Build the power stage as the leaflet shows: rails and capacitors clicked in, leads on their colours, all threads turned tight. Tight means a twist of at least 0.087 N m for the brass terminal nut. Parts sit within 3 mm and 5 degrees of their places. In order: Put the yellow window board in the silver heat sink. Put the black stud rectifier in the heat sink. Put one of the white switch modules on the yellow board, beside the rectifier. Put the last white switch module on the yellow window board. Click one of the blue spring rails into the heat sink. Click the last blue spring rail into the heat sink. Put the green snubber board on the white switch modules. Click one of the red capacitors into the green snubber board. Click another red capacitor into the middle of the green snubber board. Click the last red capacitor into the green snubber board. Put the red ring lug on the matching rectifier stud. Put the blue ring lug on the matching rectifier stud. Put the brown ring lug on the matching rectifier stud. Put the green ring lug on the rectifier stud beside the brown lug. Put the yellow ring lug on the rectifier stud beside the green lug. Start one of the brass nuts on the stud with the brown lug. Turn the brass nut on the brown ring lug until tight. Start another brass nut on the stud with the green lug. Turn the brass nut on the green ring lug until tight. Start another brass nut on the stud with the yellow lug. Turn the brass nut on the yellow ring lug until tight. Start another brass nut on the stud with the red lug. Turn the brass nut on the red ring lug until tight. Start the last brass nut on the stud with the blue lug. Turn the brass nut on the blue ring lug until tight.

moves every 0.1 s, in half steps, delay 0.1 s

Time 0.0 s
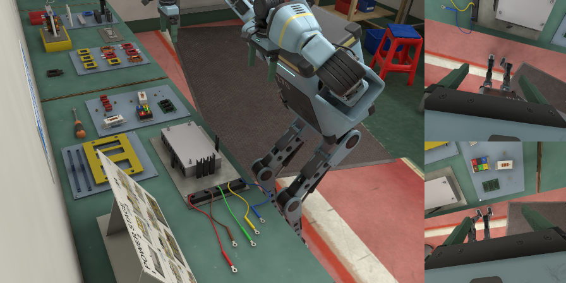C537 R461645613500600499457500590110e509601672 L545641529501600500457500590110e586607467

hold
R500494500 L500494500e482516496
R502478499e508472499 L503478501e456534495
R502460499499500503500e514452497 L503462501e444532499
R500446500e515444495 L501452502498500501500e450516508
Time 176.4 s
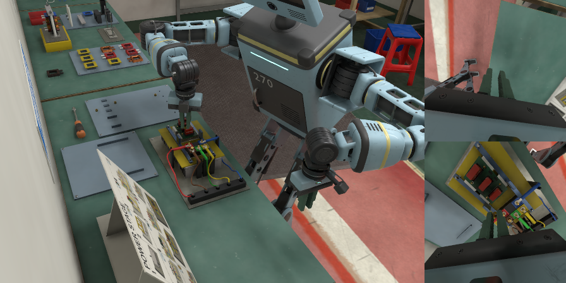C537 R487691516499600500600501498009e450636584 L571693429500600500409500459015e648633436

R552526449497472499500
R532546471500482500500
R514544486
R503534497
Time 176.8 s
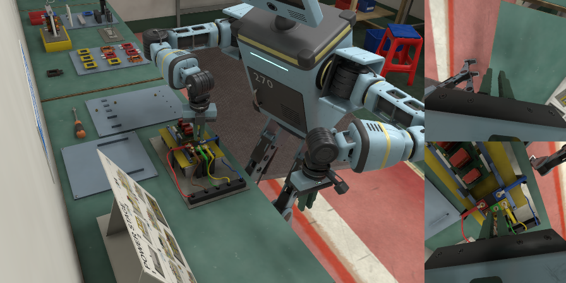C537 R495699509499600500599501513009e454640574 L571693429500600500409500459015e648634436

hold
R498502501498500501500
hold
R500500500
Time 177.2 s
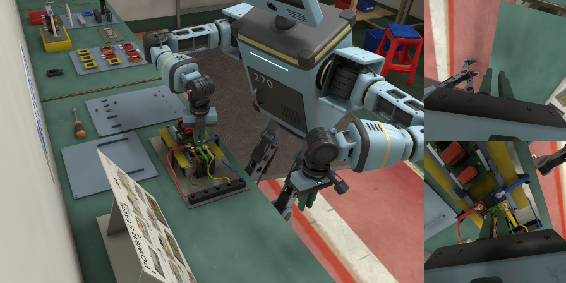C537 R495700509499600499599501513009e454641574 L571693429500600500409500459015e648634436

R500504500
R500512500502500499500
R500516500
R500516500
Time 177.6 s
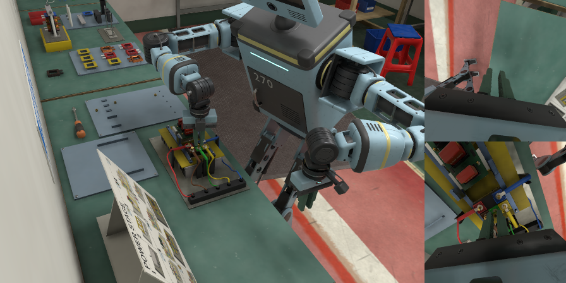C537 R495702509499600500599501513009e454643574 L571693429500600500409500459015e648634436

R500512500
hold
hold
R500506500500548500500
R500506500499596498500
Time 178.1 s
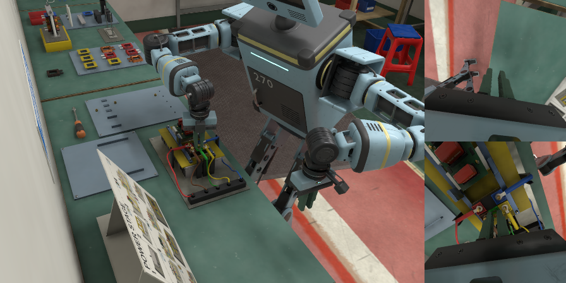C537 R495703509499600499600501508009e454644574 L571693429500600500409500459015e648634436

R500506500499610498500e501508502
R500506500500612500500
R500506500500614500500
R500506500500614500500
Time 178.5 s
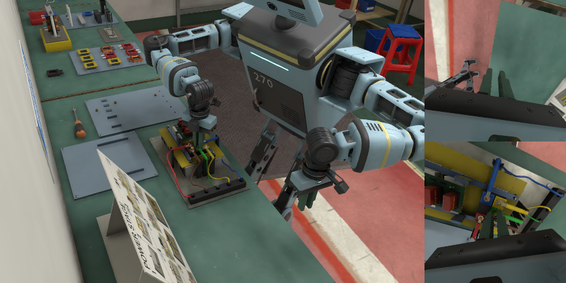C537 R495703509499600499574500432009e454646575 L571693429500600500409500459015e648634436

R500506500500616500500e501510502
R500506500500618500500
R500506500500620500500
R500506500500622500500e501512502
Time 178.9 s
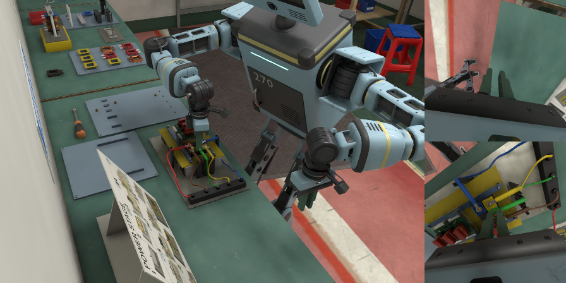C537 R495703509499600500495500400009e454648575 L571693429500600500409500459015e648633436

R500506500499620498500
R500504500499620498500
R500504500500620500500
R500504500500620500500e502512499
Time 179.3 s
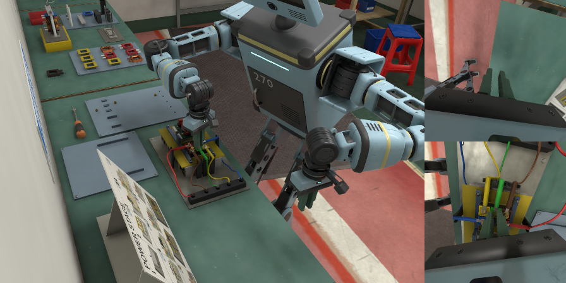C537 R495703509500600499419499442009e455651575 L571693429500600500409500459015e648633436

R500504500500618500500
R499504498500620500500
R499504498500622500500e503516503
R500504500500620500500
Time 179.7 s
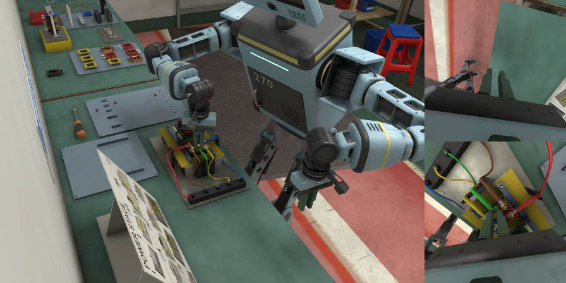C537 R495703509500600500404500526009e455653575 L571692429500600500409500459015e648634436

R500504500500622500500
R500504500500622500500e503518503
R500504500500618500500
R500504500500620500500
